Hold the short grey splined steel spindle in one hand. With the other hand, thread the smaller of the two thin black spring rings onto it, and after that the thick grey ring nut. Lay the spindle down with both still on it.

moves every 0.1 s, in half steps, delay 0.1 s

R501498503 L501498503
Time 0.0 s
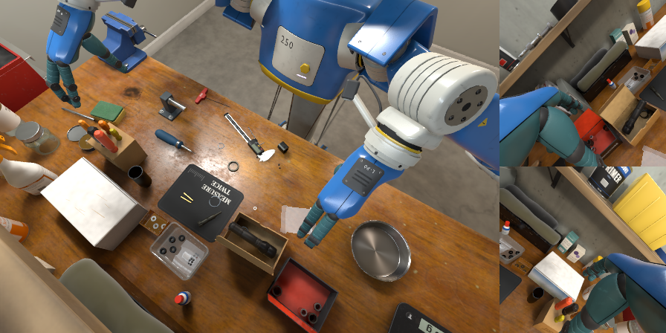C564 R421597342500600500437500422096t515488623i521606624m504606625e418586434 L530604280500600500563500578096t515512623i521394624m504394625e616599304

B498505500
B493516500
B487530499
B482542499
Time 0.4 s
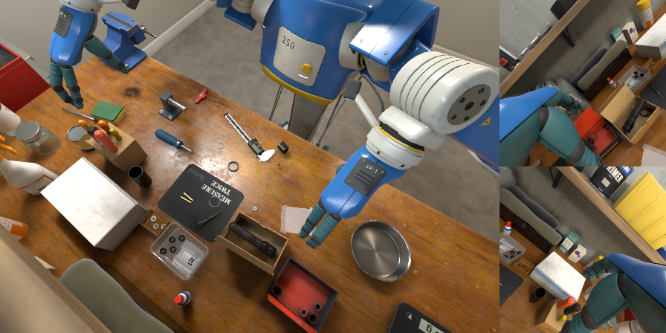C564 R423598342501600500437501422096t515488623i521606624m504606625e421586433 L532604280501600500563499578096t515512623i521394624m504394625e619599303

B479548499
B479547499
B482539500
B488527500
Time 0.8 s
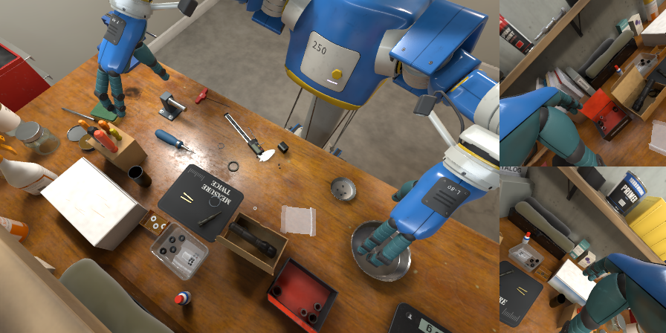C564 R448596335499600500437500422096t515488623i521606624m504606625e441586428 L556604272499600500563500578096t515512623i521394624m504394625e639599298

B494511500
hold
hold
hold
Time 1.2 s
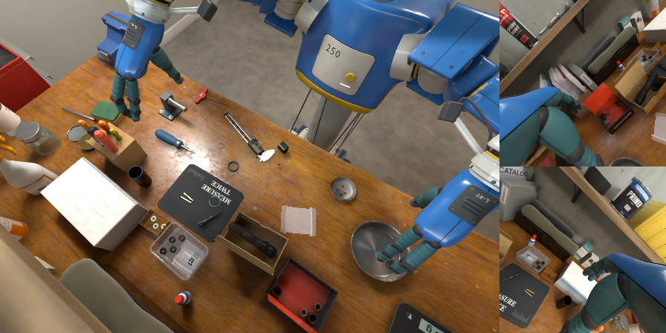C564 R451597335500600500437500423096t515488623i521606624m504606625e448586428 L560604272500600500563500578096t515512623i521394624m504394625e645599296

L506496500
hold
hold
hold
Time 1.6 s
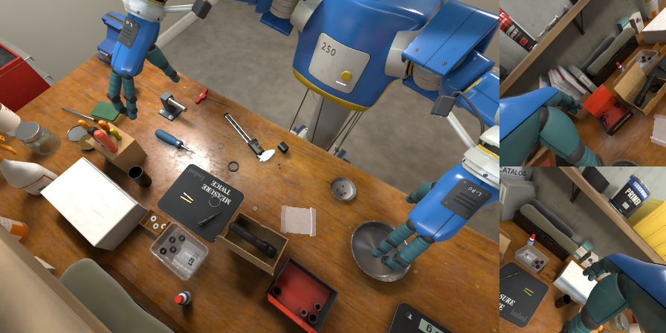C564 R451596335500600500437500422096t515488623i521606624m504606625e448586427 L559604272500600500563500578096t515512623i521394624m504394625e646599296

hold
hold
hold
Lm500501500
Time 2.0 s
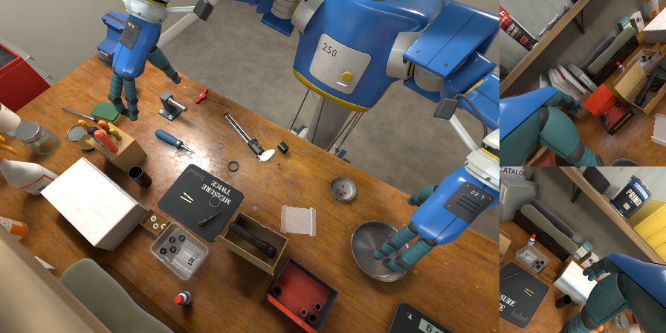C564 R451597335500600500437500422096t515488623i521606624m504606625e448586427 L559604272500600500563500578096t515512623i521394624m504394625e646599296

Li498500500m500515500
Li496500500m500547485
Li495500500m501555465
Lm502543453
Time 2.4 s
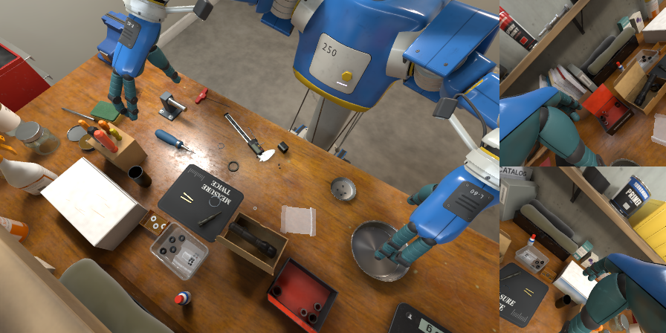C564 R451597335500600500437500422096t515488623i521606624m504606625e448586427 L559604272500600500563500578086t515512623i518395624m504426619e646599296

Li498500500m502519463
hold
hold
hold
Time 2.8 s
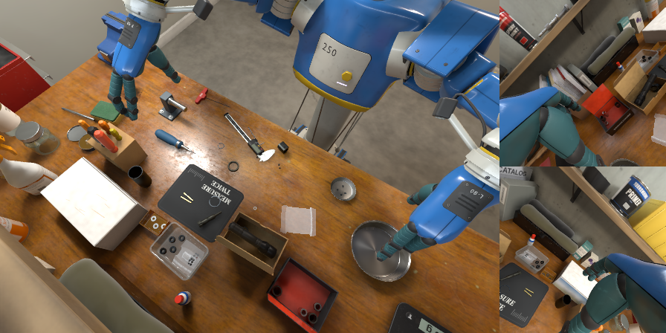C564 R451597335500600500437500422096t515488623i521606624m504606625e448586427 L559604272500600500563500578071t515512623i516395624m506457575e646599296

Rm500499500
Ri498500500m500485500
Ri496500500m500453485
Ri495500500m501445465
Rm502457453
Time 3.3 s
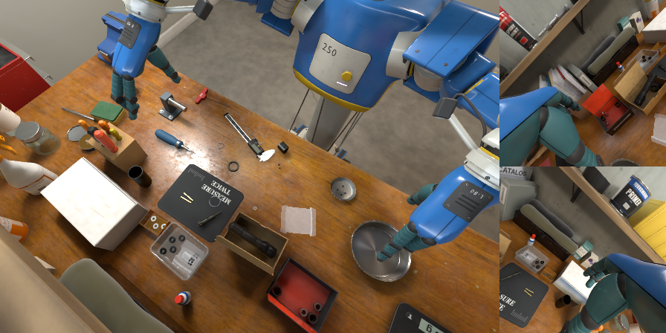C564 R451597335500600500437500422081t515488623i518606624m504562611e448586427 L559604272500600500563500578071t515512623i516395624m506457574e646599296

Ri498500500m502481463
hold
hold
hold
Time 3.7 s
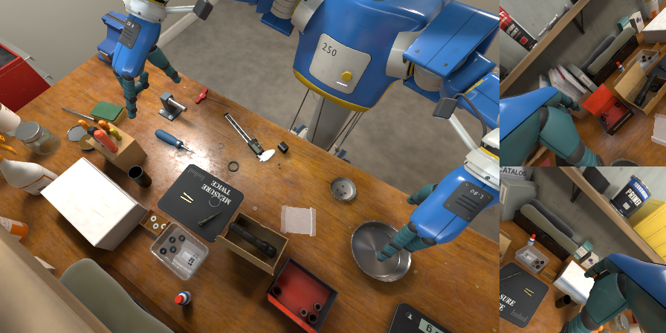C564 R451597335500600500437500422072t515488623i516605624m506544575e448586427 L559604272500600500563500578071t515512623i516395624m506457574e646599296

L489504507498506499500t500489501i500511501
L475512511496514501500
L459520515494524500500t500487501i500513500
L447526518492530499500t500490496i499513489
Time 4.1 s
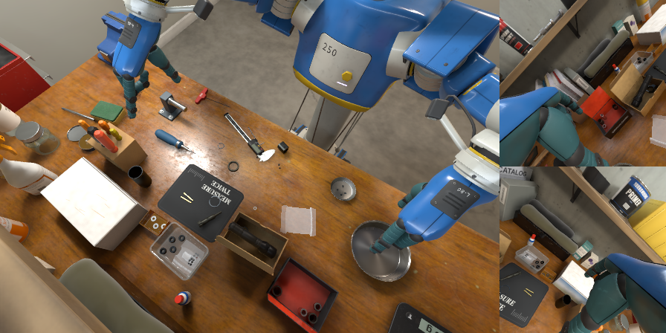C564 R451597335500600500437500422072t515488623i516605624m506543574e448586427 L556606273500600498568501573056t515502624i516405625m506457574e644600295

L440530520489534501500t500488490i500514484
L438532521489536501500t501487483i501511484
L435532522489538501500t500491486i501510492
L435532524489538501500t500489491i501510497
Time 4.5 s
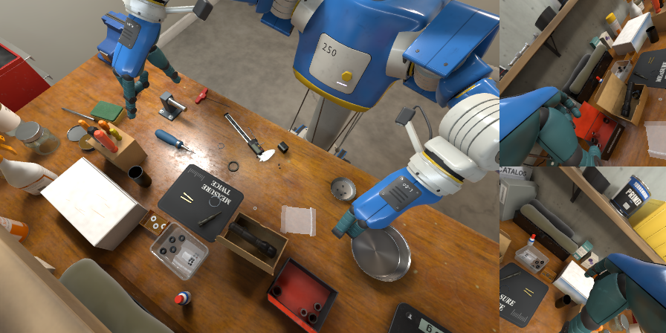C564 R451597335500600500437500422072t515488623i516605624m506543574e448586427 L543613277499600491584505553032t517487612i516422609m506457574e638606293

L435532522489536501500t501489496i501506499
L435534522489536501500t501494499i500501499
L435534522489538501500t500498499i501505499m500500499
L435534522489538501500t500502500i500502500m500499500
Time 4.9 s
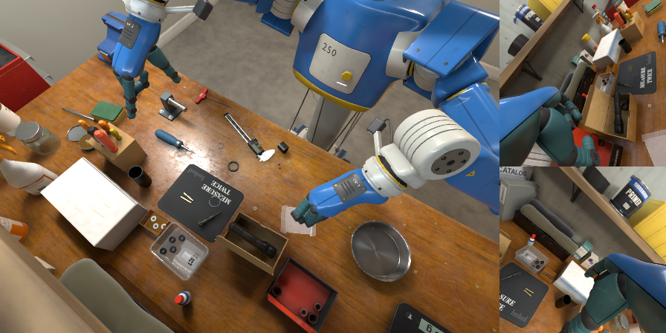C564 R451597335500600500437500422072t515488623i516605624m506543574e448586427 L529621281496599484596508528019t517477606i517429607m506457574e629612290

L435532522489538501500t500499500
L435534522489538501500t500498500i500502500
L435534522489538501500t500492498i501508498m500500497
L438532521489536501500t500498500i500502500m500501500
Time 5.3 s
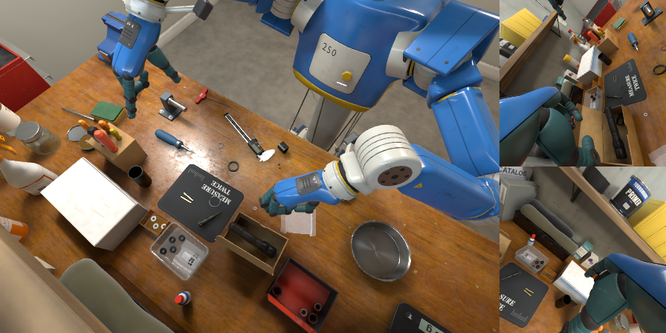C564 R451597335500600500437500422072t515488623i516605624m506543574e448586427 L513629285490597478600509497015t517475606i517434607m506456574e616619289

L438532521491536501500i499497501
L438534521491538501500m500500502
L438534521489538501500
L438534521489538501500i500499500
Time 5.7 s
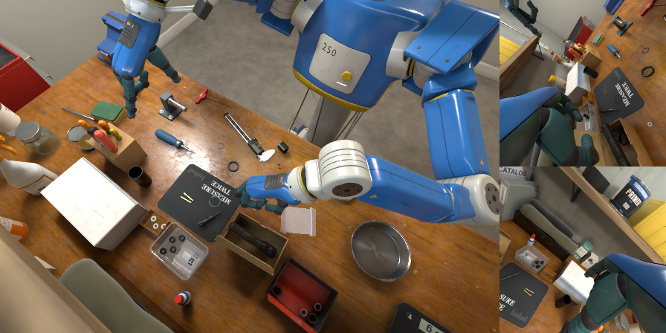C564 R451597335500600500437500422072t515488623i516605624m506543574e448586427 L500637289484595475595508469015t517474606i517431608m506457574e605623290

L438532521489536501500
L438532521489536501500
L438534521489536501500
L437536518489538501500
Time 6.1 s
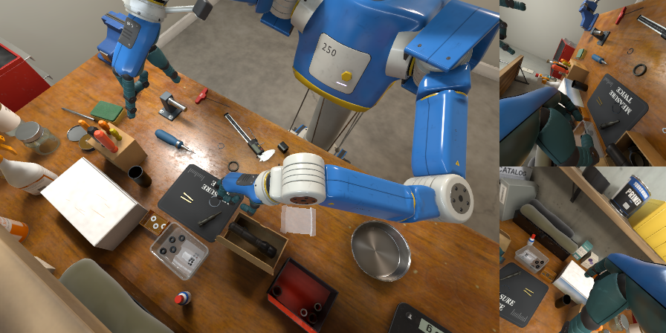C564 R451597335500600500437500422072t515488623i516605624m506543574e448586427 L486644293477593473583504445015t517474606i517431608m506456575e593626293

L436546514489536501500
L437556510489532501500
L448564499493522502500
L461566491496514501500
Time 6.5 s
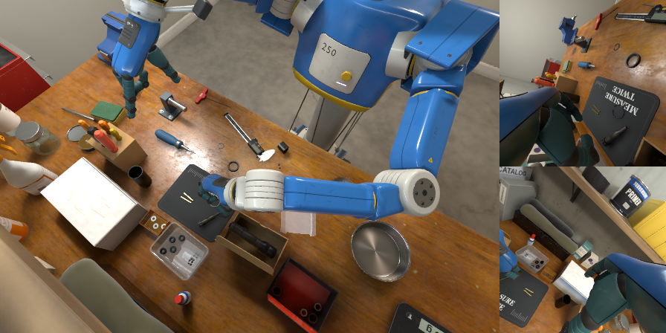C564 R451597335500600500437500422072t515488623i516605624m506543574e448586427 L473654296471592473569500428015t517474606i517431608m506456575e582628296

L475560485
L486548487
L492534491
L496522494
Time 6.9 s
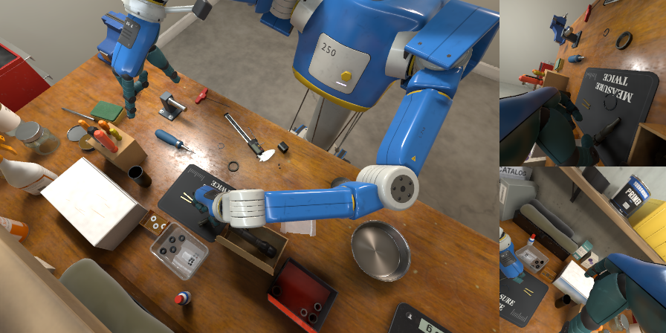C564 R451597335500600500437500422072t515488623i516605624m506543574e448586427 L468667293470592473566500425015t517474606i517431608m506456575e576632301

L499508497
hold
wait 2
L502498501
L501502498
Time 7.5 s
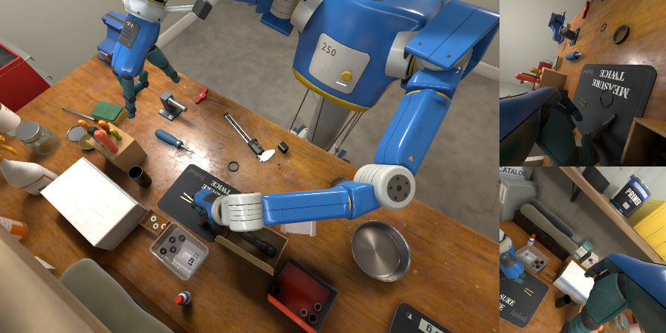C564 R451597335500600500437500422072t515488623i516605624m506543574e448586427 L467669292470591473567500425015t517474606i517431608m506456575e575633302

L498508495499502502500
L494518492
L491528490500502500500
L491530490
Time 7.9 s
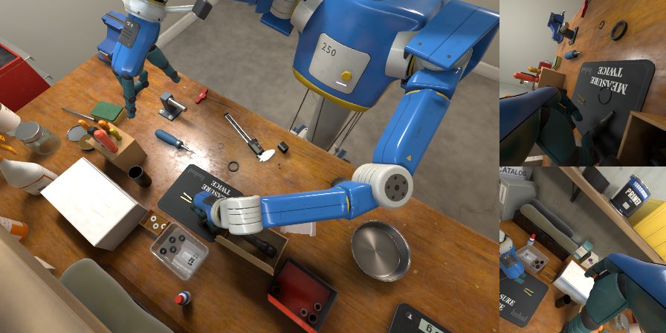C564 R451597335500600500437500422072t515488623i516605624m506543574e448586427 L466672291469591473566500425015t517474606i517431608m506456575e573634304

L492524493
L497516497
L499508497
L503502499
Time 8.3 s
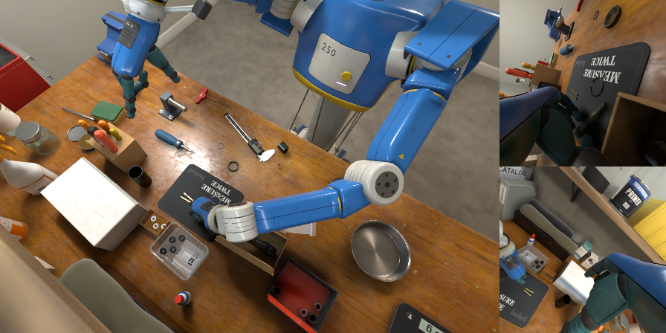C564 R451597335500600500437500422072t515488623i516605624m506543574e448586427 L464677289469591473565500424015t517474606i517431607m506456575e570634305

L503502499
R503498499
hold
Li500500501
Lt501495500i500504501
L504500499
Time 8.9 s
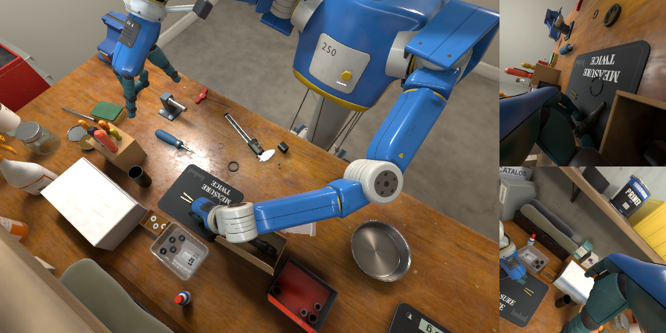C564 R451597335500600500437500422072t515488623i516605624m506543574e448586427 L464677289469591473565500424014t517474606i517432607m506456575e570635306

L504500499500500500500i501504501
Li500505500
Lt500499500i501505500
Lt500503500i501505500
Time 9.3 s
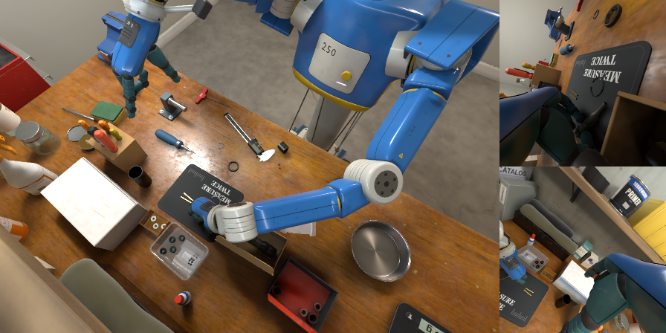C564 R451597335500600500437500422072t515488623i516605624m506543574e448586427 L464677289469591473565500424008t518470606i518436608m506456575e570635305

L505500498t500504500i501505500
Li501505500
Li500505500
L504500499i500505500
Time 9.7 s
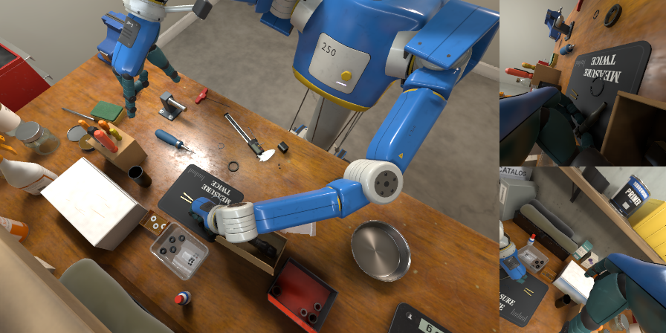C564 R451597335500600500437500422072t515488623i516605624m506543574e448586427 L464677289469591473565500424009t517473606i519440608m506456575e570635305

Li500505500
Li501505500
Li501505500
Lt500499500i500501500
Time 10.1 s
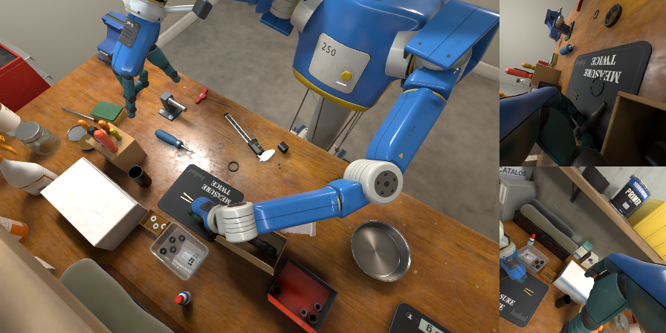C564 R451597335500600500437500422072t515488623i516605624m506543574e448586427 L464677289469591473565500424007t518473606i519445608m506456575e570635305

Lt500496499i500503498m500500499
L507500498t501492497i501505496m500500497
Lt501491497i502507496
L504498499m500500497
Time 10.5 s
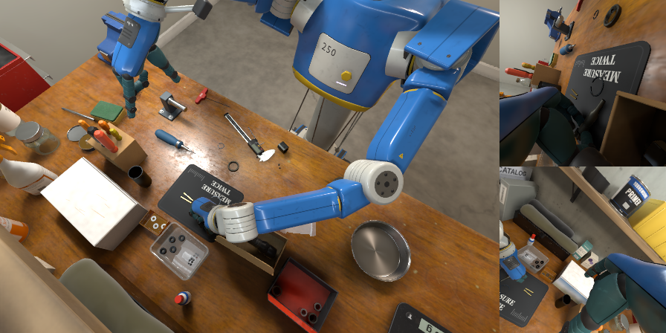C564 R451597335500600500437500422072t515488623i516605624m506543574e448586427 L464677289469591473565500424002t518468606i519445608m506456572e570635305

Lt500494498i502510495m500500497
Lm500500497
Lm500500497
hold
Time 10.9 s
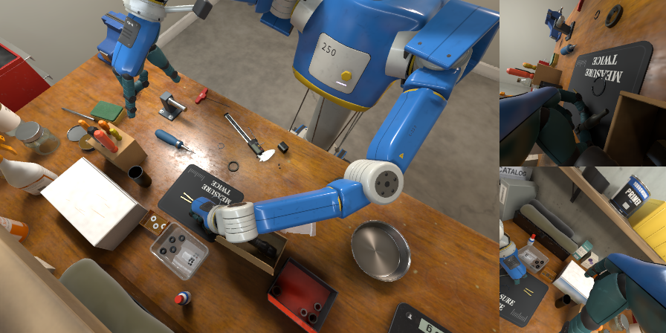C564 R451597335500600500437500422072t515488623i516605624m506543574e448586427 L464676289469591473566500424000t517467606i526447608m506456569e570634305

Lm500500497
L504498501500500500500t502497497i494507496m500500497
L506498502500498500500t503499498m500500497
L508498503500494500500i496506496m500500497
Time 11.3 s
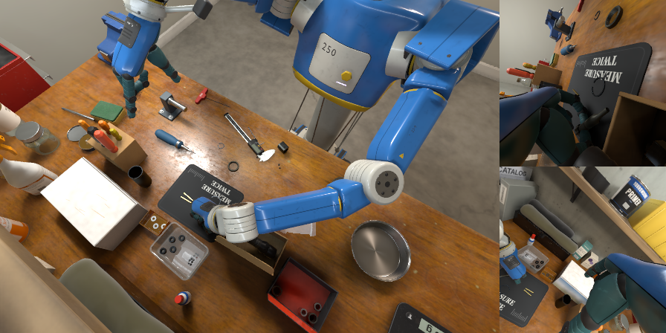C564 R451597335500600500437500422072t515488623i516605624m506543574e448586427 L464677289469591474566500425001t517466606i521445609m506456566e570634305

L509496505500486500500t502501499i501504498m500499498
L508496507500480500500t500501499m500499500
L508496509499478502500t499501499m500500503
L510496508499476502500
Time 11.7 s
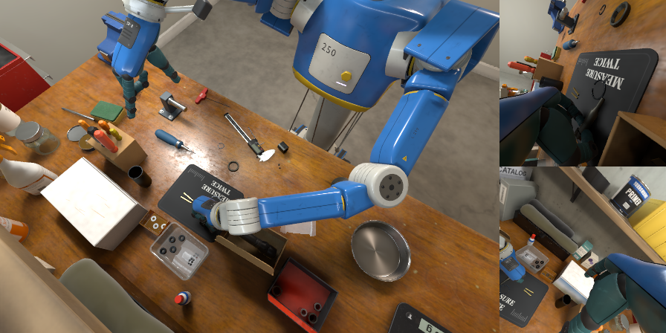C564 R451597335500600500437500422072t515488623i516605624m506543574e448586427 L465677290472591470573500432003t519469606i519446608m506455564e573636304

L510498508500476500500m500501503
L508500507500480500500
L506500506500482500500
L507500504500486500500
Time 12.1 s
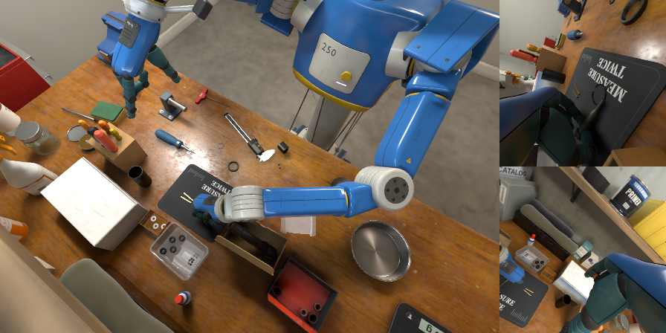C564 R451597335500600500437500422072t515488623i516605624m506543574e448586427 L467677291478591466584500446003t518470606i519446608m506457567e578638303

L507500504500488500500
L505500504500492500500
hold
hold
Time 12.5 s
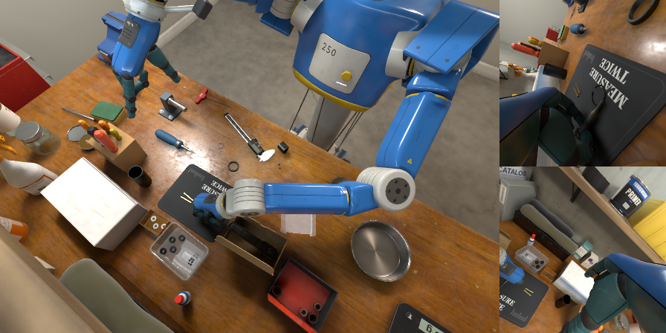C564 R451597335500600500437500422072t515488623i516605624m506543574e448586427 L467677292480591465587501451003t518470606i519446608m506457567e578638303

hold
Lt500497499i500505497
L504498501t500495498i501508496m500499499
L504494501t501494497i502509495m500499498
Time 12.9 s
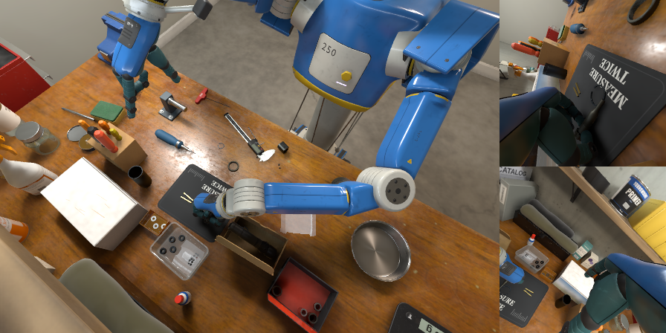C564 R451597335500600500437500422072t515488623i516605624m506543574e448586427 L467677292480591465587500451002t518469606i519446608m506457567e578638303

L502492501i502508495m500500497
L502490501t500498498i500506496m500500497
L502492501t499501499i497505497m500499498
L502492501m500499499
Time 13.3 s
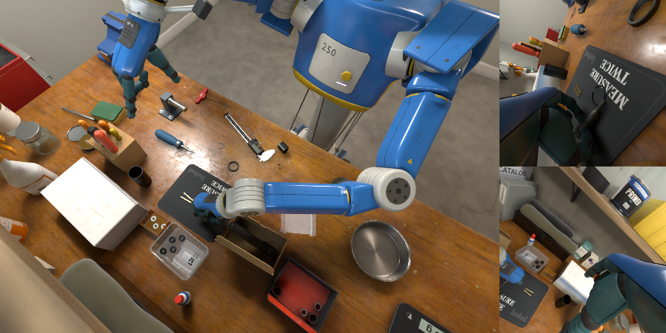C564 R451597335500600500437500422072t515488623i516605624m506543574e448586427 L467676292480591465587500451002t519467606i520445608m506456564e578638302

hold
Lt500499499i501505497m500500501
hold
hold
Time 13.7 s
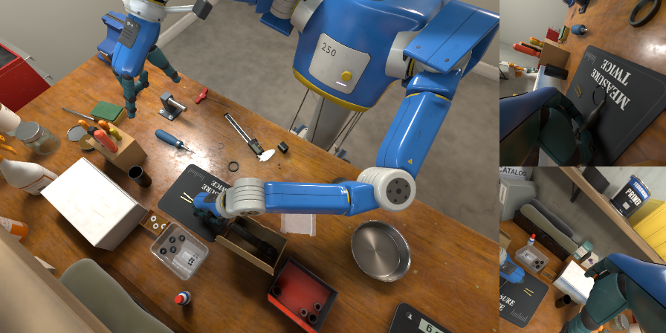C564 R451597335500600500437500422072t515488623i516605624m506543574e448586427 L467676292480591465587500451003t518469606i519446608m506455564e578638302

hold
L504494501
L506492502
hold
hold
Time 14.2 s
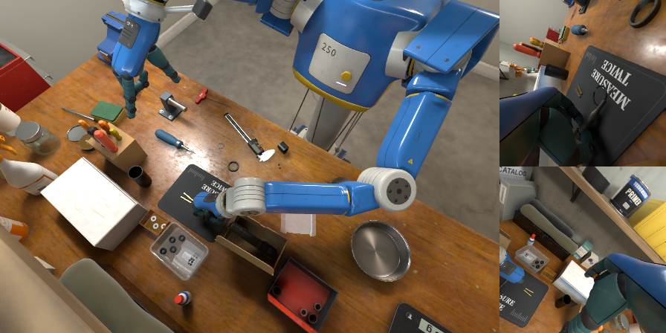C564 R451597335500600500437500422072t515488623i516605624m506543574e448586427 L468675292480591465587500451003t518469606i519446608m506455564e579638302

hold
R510516508t500510501i499490501
R520536515500498500500t500511501i499489501
R530560523500496500500t500513501i500487501
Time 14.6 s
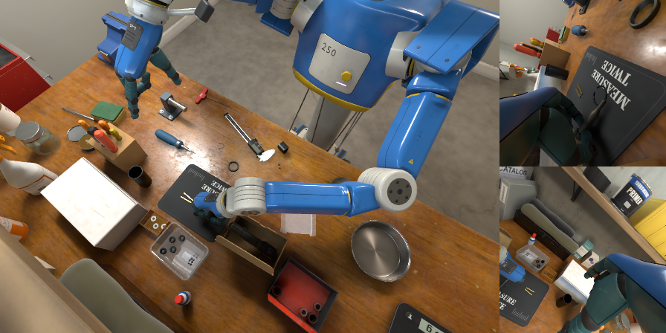C564 R452599336500600500437500422064t515493624i515599625m506543574e448586427 L468675292480591465587500451003t518469606i519446608m506455564e579638302

R535574529500496500500t500511497i500487491
R539588534500496500500t500512490i500487486
R543594536500496500500t501513483i501489483
R545596535500496500500i501491490
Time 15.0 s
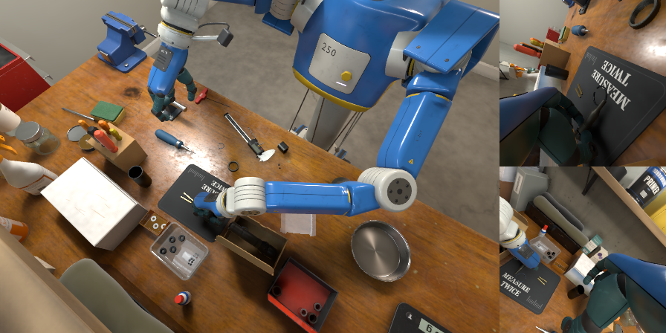C564 R459616342500600500439500421038t516509619i515581615m506543574e446592435 L468675292480591465587500451003t518469606i519446608m506455564e579638302

R545596535500494500500t500511491i501491496
R545594536t499502499i500499500
R543596536501496498500t500509497i501494497m500500497
R540598533500496500500t500504499i500498500m500501500
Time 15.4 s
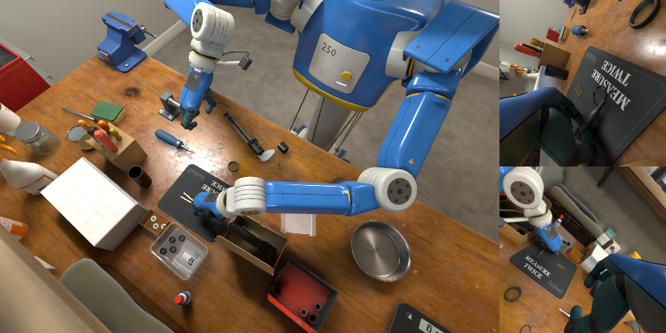C564 R469640350500600500442500418025t516519608i516573608m506543574e445602445 L468675292480591465587500451003t518469606i519446608m506455564e579638302

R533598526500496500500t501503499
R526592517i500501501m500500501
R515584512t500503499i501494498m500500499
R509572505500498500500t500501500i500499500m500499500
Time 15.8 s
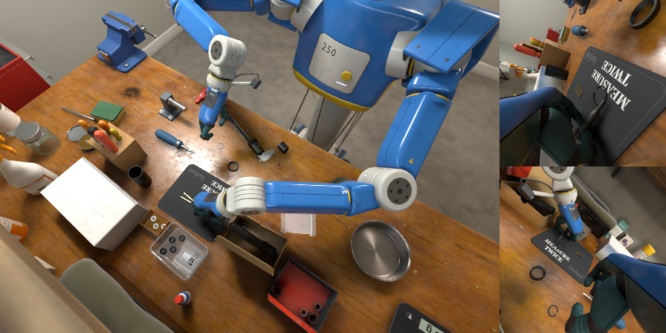C564 R473657354500600500444500417020t517523607i517571608m506544574e446609447 L468675292480591465587500451003t518469606i519446608m506455564e579638302

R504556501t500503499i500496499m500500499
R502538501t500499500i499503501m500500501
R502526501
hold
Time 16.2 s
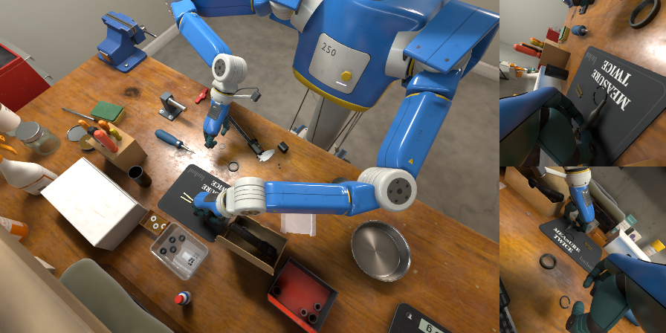C564 R474669354500600500444500417017t517525606i517569607m506544574e446615448 L468675292480591465587500451003t518469606i519446608m506455564e579638302

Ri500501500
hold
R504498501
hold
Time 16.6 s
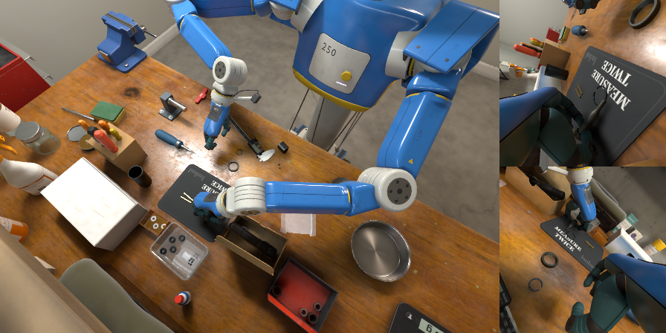C564 R474670354500600500444500417019t517523606i517571608m506544574e446616448 L468675292480591465587500451003t518469606i519446608m506455564e579638302

hold
R507496498500492500500 Lt499499499i501505497
R515496494500484500500
R522496493500476500500
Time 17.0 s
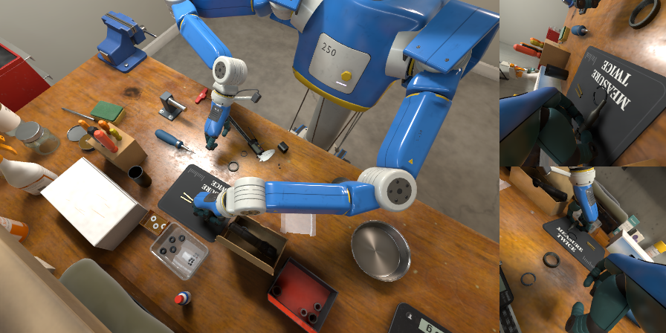C564 R475670354500600500447500415019t517523606i517571608m506544574e446616448 L468675292480591465587500451003t518469606i519446608m506455564e579638302

R529498491500470500500 Lm500500501
R531498490500464500500 Lt499499500
R531496490500462500500
R531496490500462500500
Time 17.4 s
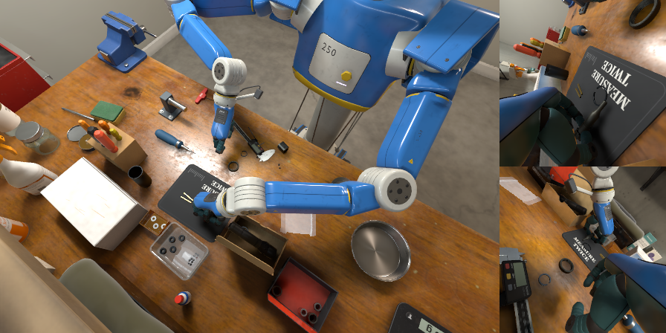C564 R481670351500600500472500404019t517523606i517571608m506544574e446615448 L468675292480591465587500451003t517469607i519447608m507455565e579638302

R531498490500462500500
R534498488500462500500
R534496488500462500500
R531496490500464500500
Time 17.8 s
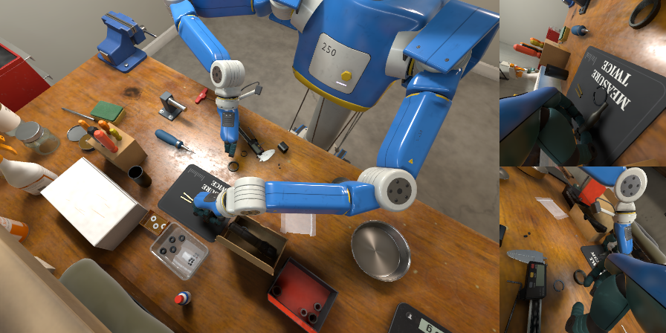C564 R487670349500600500499500400019t517523606i517571608m506544574e446615446 L468675292480591465587500451004t517470607i519447608m507455565e579638302

R527498490500468500500
R523498493500472500500
R521498494500478500500
R516496495500482500500
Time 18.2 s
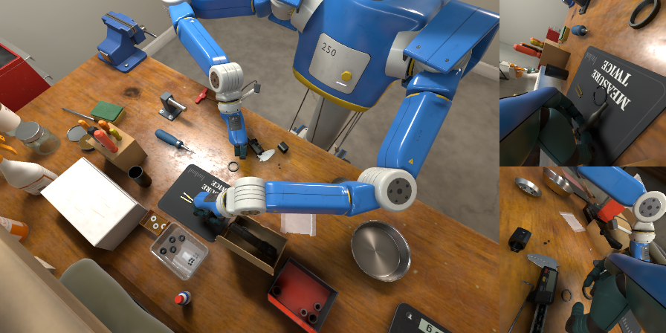C564 R491670347499600500518501402019t517523606i517571608m506544574e446614443 L468675292480591465587500451004t517470607i519447608m507455565e579638302

R512496496500488500500
R507498498500494500500
R504498501
hold
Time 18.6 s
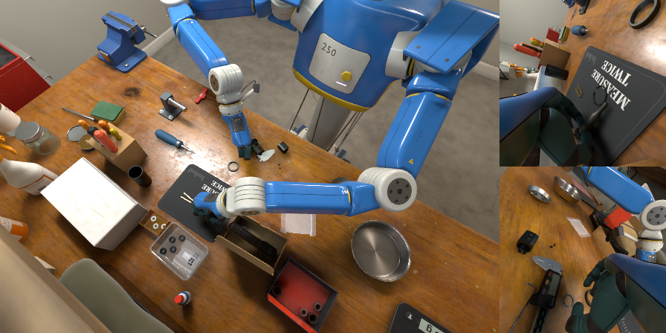C564 R493670346499600500526500403019t517523606i517571608m506544574e446614442 L468675292480591465587500451004t517470607i519447608m507455565e579638302

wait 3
R504496501
hold
R504496501
hold
Li501504498m500501501
hold
L501498503
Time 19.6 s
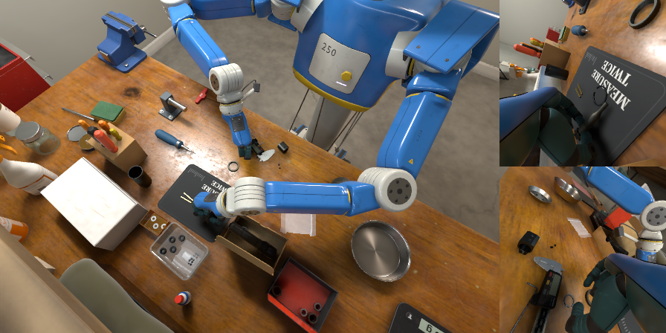C564 R493670347499600500526501403019t517523606i517571608m506544574e446614442 L468675292480591465587500451003t517470607i519447608m507455565e579638302

L501500504
L502502507500502500500
L502502507
L502502505
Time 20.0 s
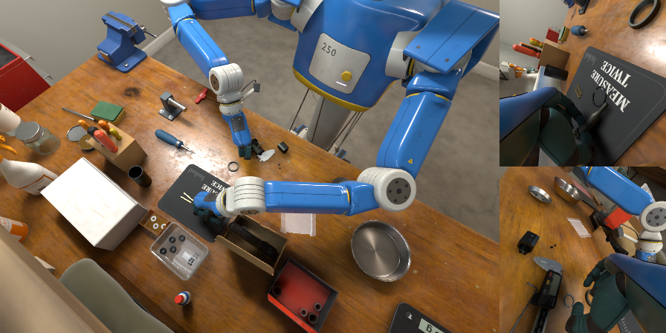C564 R493670347499600500526501403019t517523606i517571608m506544574e446614442 L467676293480591465587500451003t517470607i519446608m507456566e578638302

L501502504
hold
hold
hold
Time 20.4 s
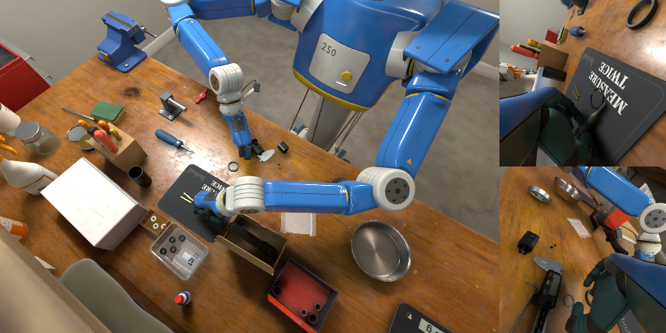C564 R493670347499600500526501403019t517523606i517571608m506544574e446614442 L467677293480591465587500450003t517469607i519446608m507456566e578638303

R502500501 Li500502499
R502504501 Lt501500500i500501500
R502508501499500497500 Lt500502500i500498500
R504512501 Lt500505501i500496500
R502516501 L504496501t499509500i499485499m500500502
